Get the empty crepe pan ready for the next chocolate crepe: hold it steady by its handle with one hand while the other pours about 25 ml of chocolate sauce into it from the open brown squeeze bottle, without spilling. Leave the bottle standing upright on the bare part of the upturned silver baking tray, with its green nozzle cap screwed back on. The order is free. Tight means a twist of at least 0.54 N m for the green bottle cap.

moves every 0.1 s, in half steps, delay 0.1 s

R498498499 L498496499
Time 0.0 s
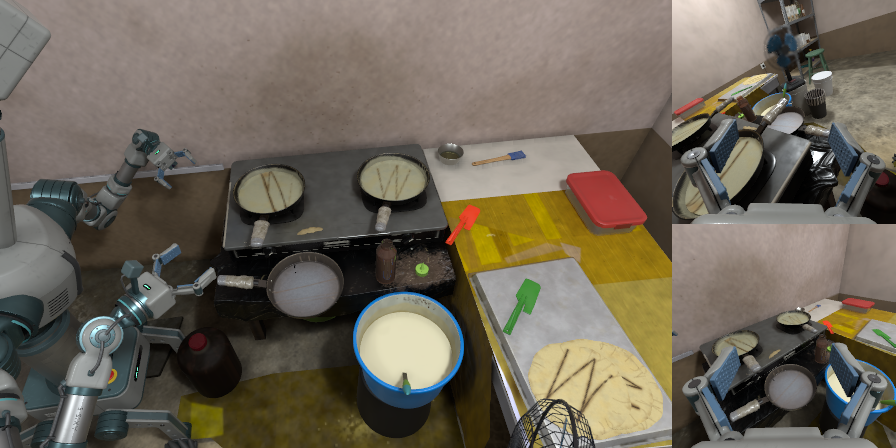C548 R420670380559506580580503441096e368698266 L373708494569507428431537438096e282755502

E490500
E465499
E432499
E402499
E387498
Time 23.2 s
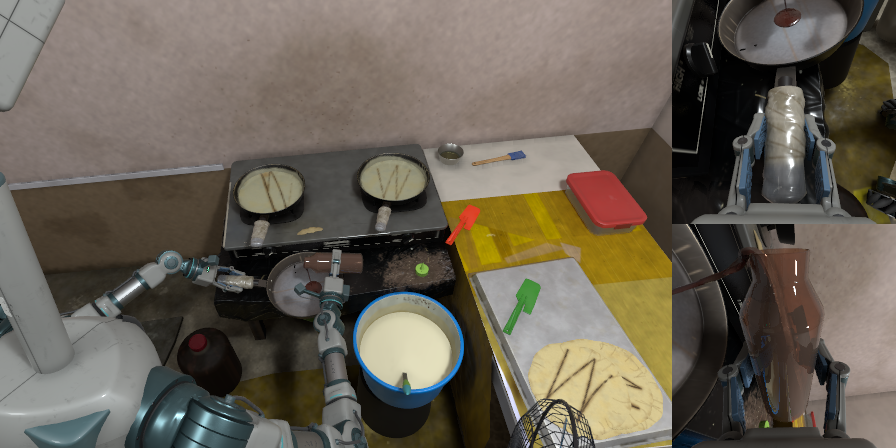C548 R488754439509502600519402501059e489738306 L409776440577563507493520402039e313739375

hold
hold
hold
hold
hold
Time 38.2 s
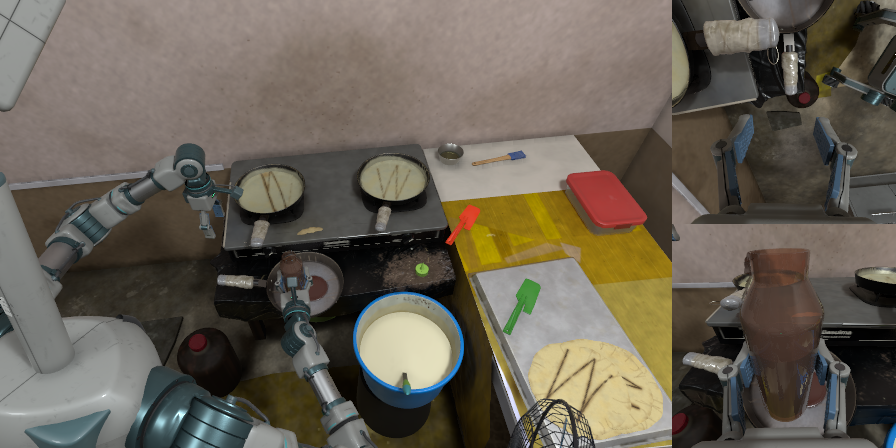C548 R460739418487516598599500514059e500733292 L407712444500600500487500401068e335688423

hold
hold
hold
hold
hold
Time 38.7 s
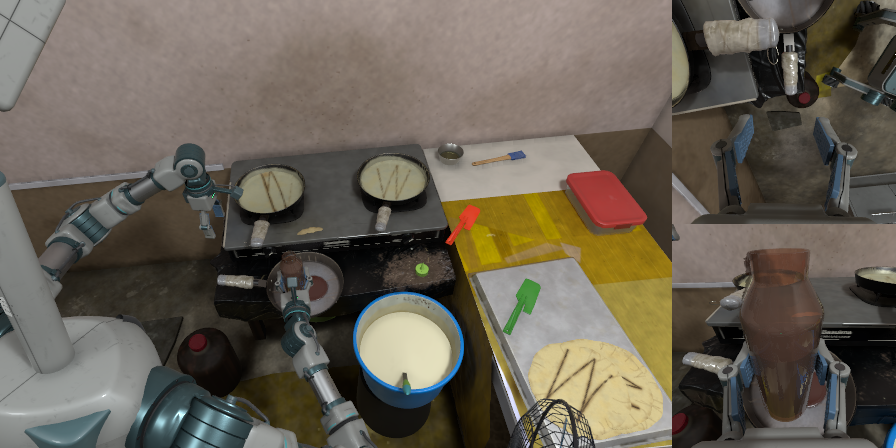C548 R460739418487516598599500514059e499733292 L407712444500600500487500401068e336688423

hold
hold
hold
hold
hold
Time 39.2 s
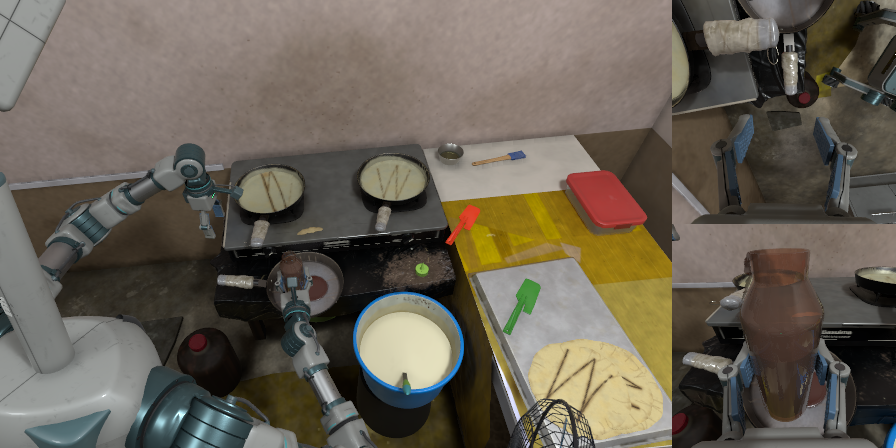C548 R460739418487516598599500514059e499733292 L407712444500600500487500401068e336688423

hold
hold
hold
hold
hold
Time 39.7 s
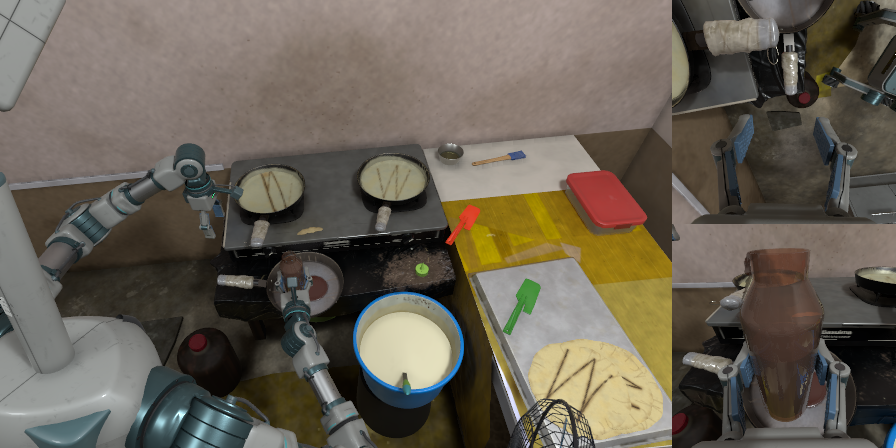C548 R460739418487516598599500514059e499733292 L407712444500600500487500401068e335688423

hold
hold
hold
hold
hold
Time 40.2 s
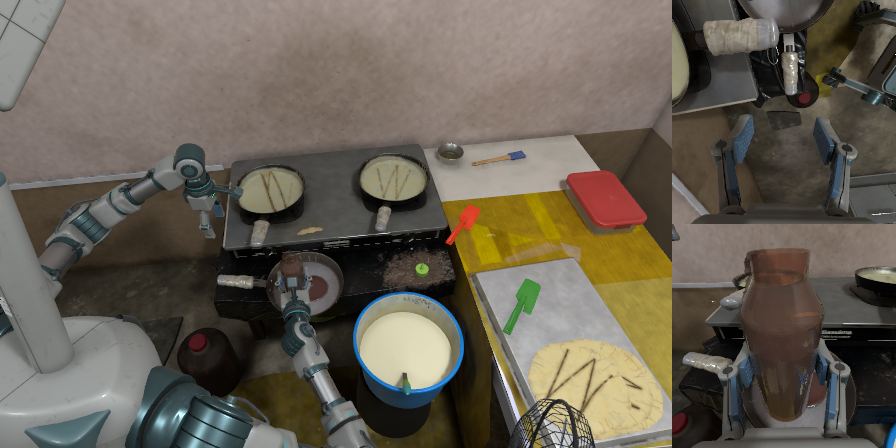C548 R460739418487516598599500514059e499733292 L407712444500600500487500401068e335688423

hold
hold
hold
hold
hold
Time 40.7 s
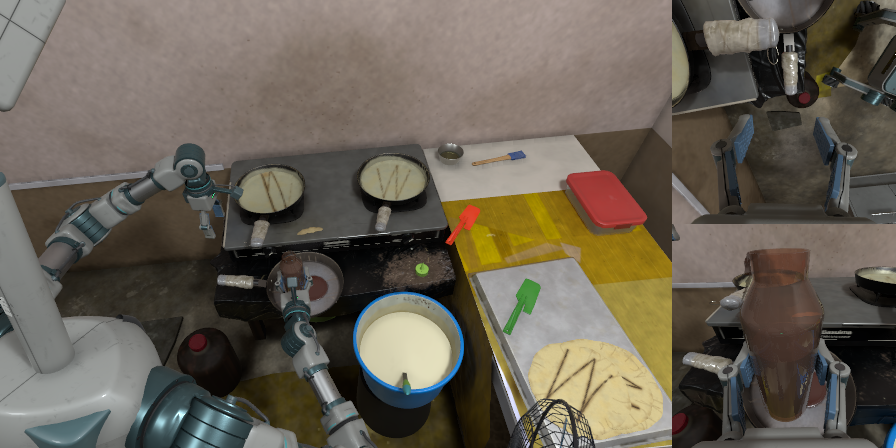C548 R460739418487516598599500514059e499733292 L407712444500600500487500401068e335688423

hold
hold
hold
hold
hold
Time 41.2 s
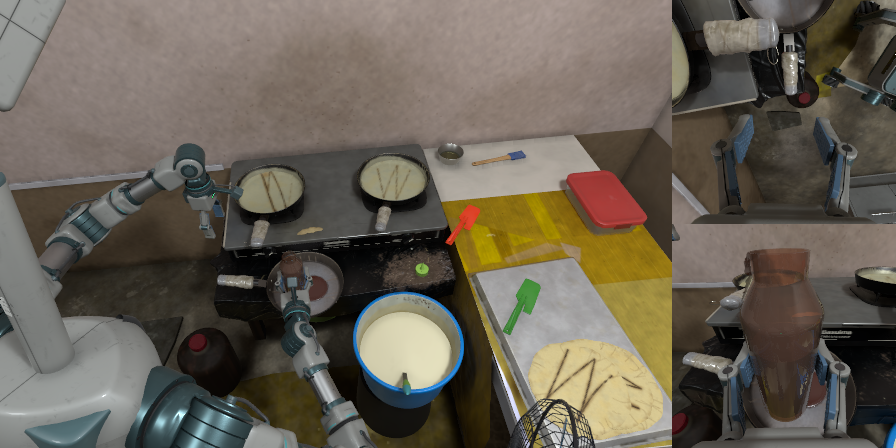C548 R460739418487516598599500514059e499733292 L407712444500600500487500401068e335688423

hold
hold
hold
hold
hold
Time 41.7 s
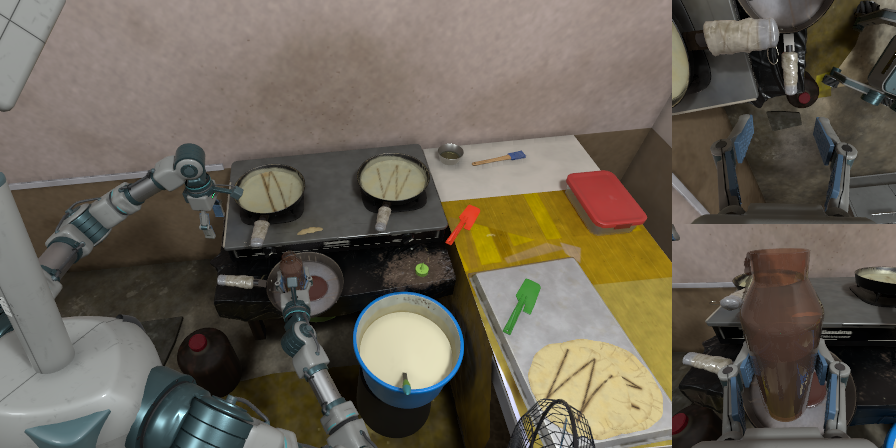C548 R460739418487516598599500514059e499733292 L407712444500600500487500401068e335688423

B500499499
B502498493
B507496480
B512494464
B516492451
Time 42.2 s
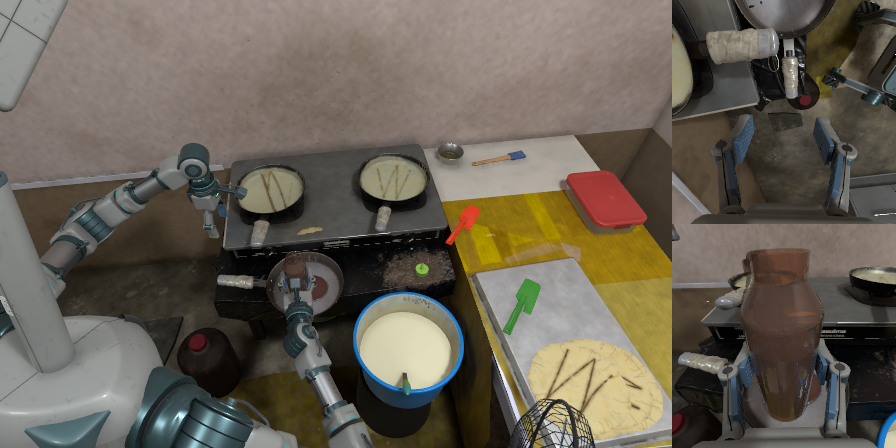C548 R466739416491516598600500509059e501733287 L414712444501600500482500402068e346688427

B519490441
B521488434
B521488431
B521488432
B520489437
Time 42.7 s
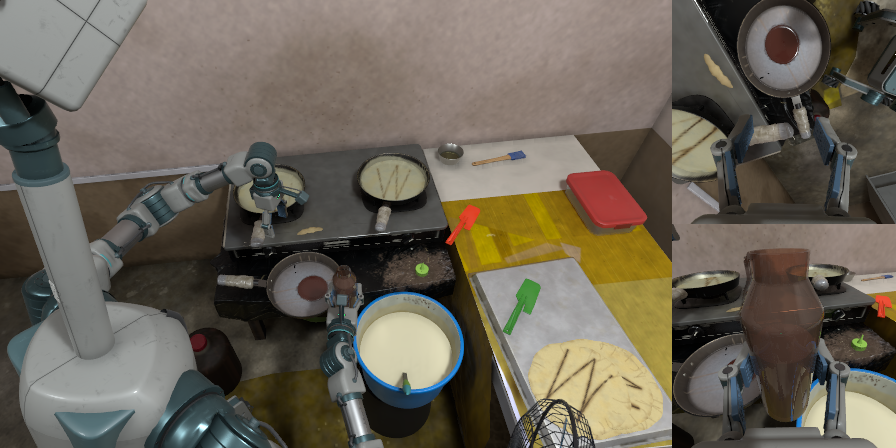C548 R503739400514516598599500485059e506733265 L459712440500600500459500409068e390688440

B517491446
B513493457
B509495472
B505498487
B508501491
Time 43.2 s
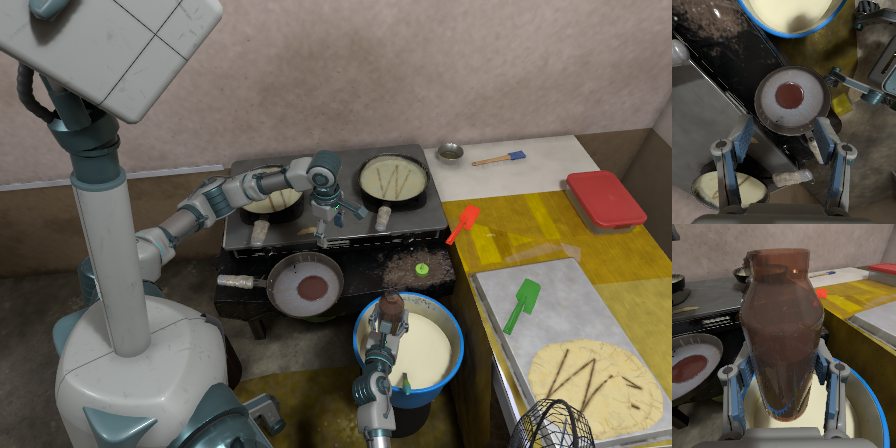C548 R525739384530516594595500470059e506733253 L489712430500600500445500416068e415688442

B519503482
B534505469
B546506459
B553506453
B555506450
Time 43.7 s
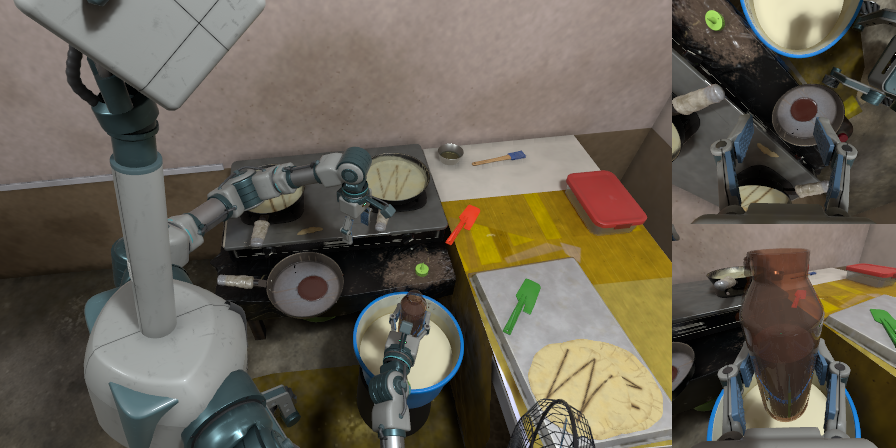C548 R544739384540516590591500459059e512733255 L512712434500600500436500423068e445688454

B553506451
B546506458
B535505468
B521503480
hold
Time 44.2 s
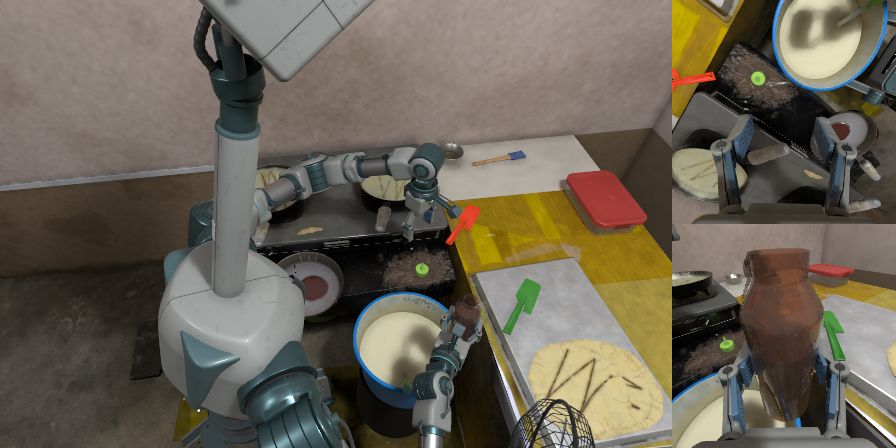C548 R571739379553516583584500446059e519733256 L548712433500600500425500434068e481688463

hold
hold
hold
hold
hold
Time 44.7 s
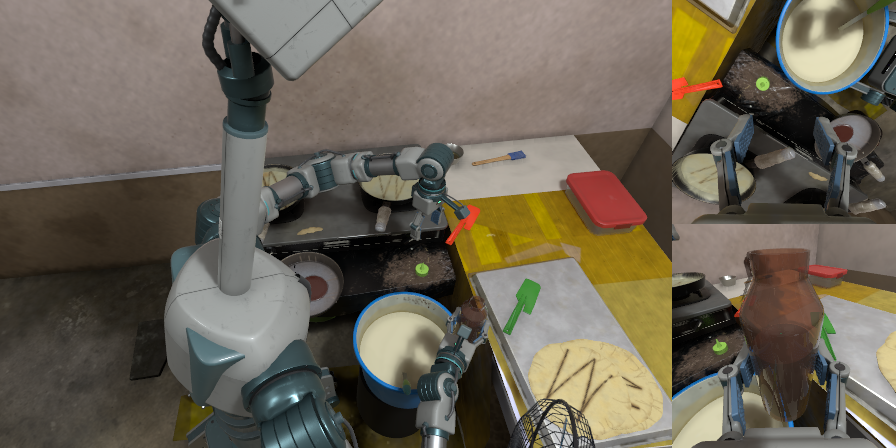C548 R572739378554516583584500445059e519733256 L549712432500600500425500434068e481688463

hold
hold
hold
hold
hold
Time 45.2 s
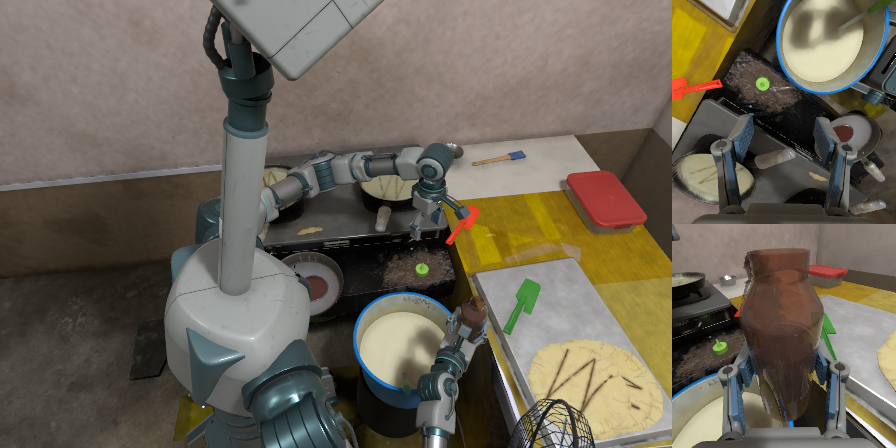C548 R572739378554516583584500445059e519733256 L549712432500600500425500434068e481688463

hold
hold
hold
hold
L499508504e497494503
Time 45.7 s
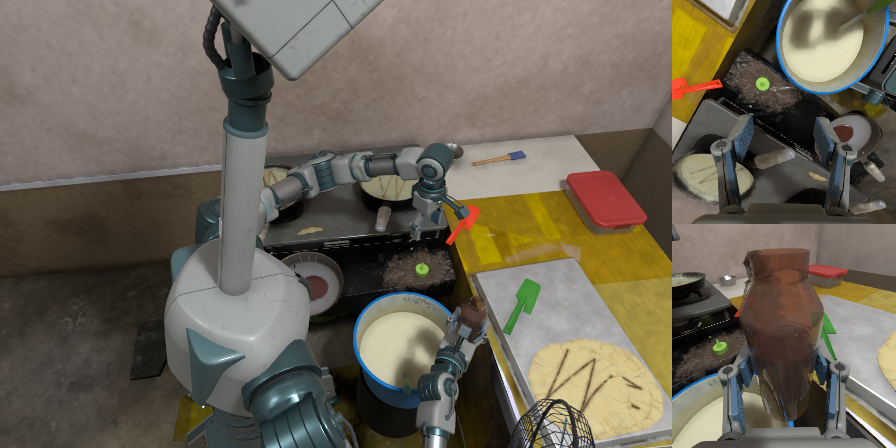C548 R572739378554516583584500445059e519733256 L549712432500600500425500434068e481688463

L499524508500498500500e492488510
L501546515e487490514
L505566523500496500500e483504511
L507580528500494500500
L507590530499494497500
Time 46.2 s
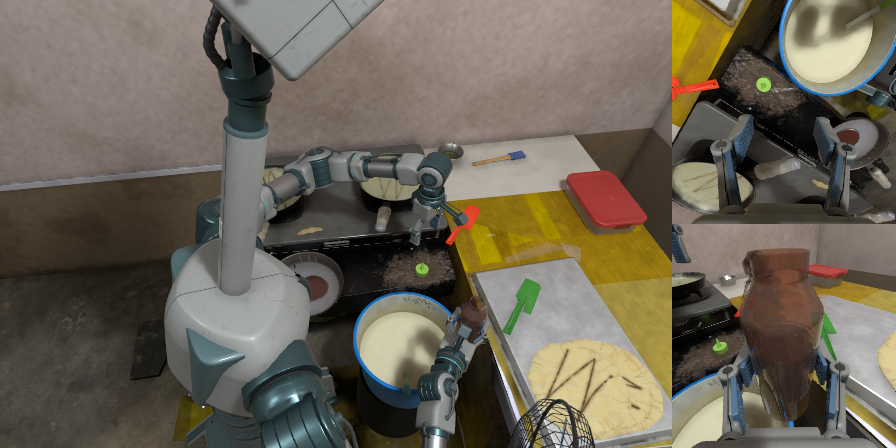C548 R572739378554516583584500445059e519733256 L550724436500600500427500432068e477688465

L507596530499494497500
L508594532501494498500
L507586528
L507574523501496498500
L505552516
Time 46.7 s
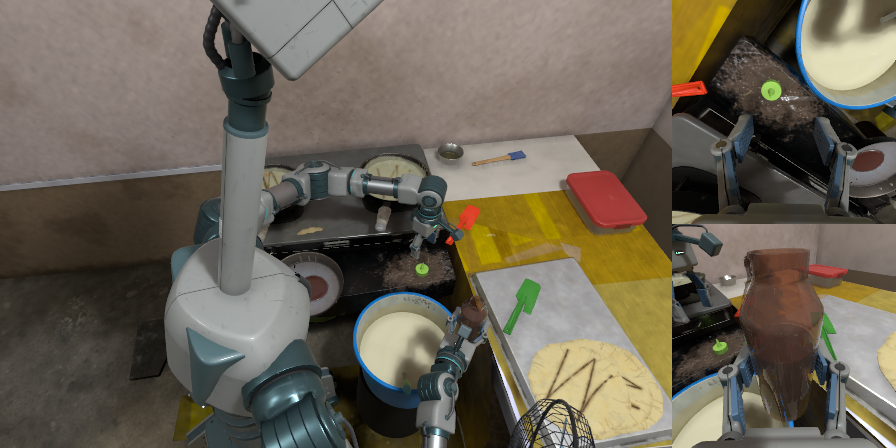C548 R572739378554516583584500445059e519733256 L553750445500600500430499429068e475698463

L501530511501498498500
L499512504
hold
hold
hold
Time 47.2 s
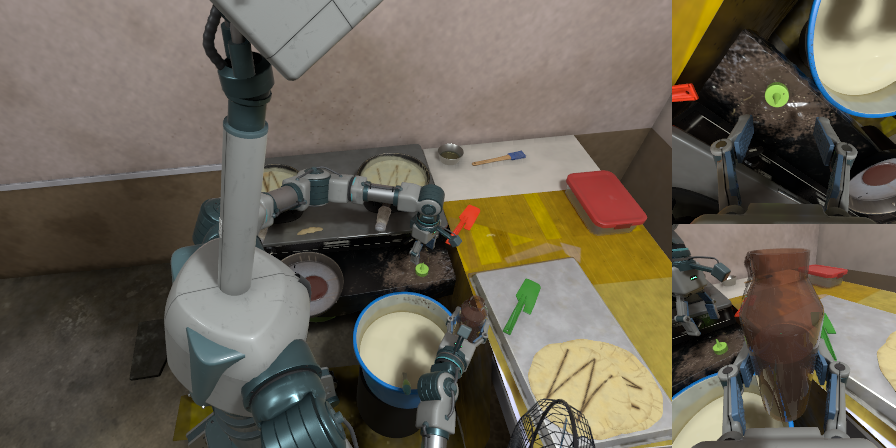C548 R572739378554516583584500445059e519733256 L553757447500600500431500428068e474700462

hold
hold
hold
hold
hold
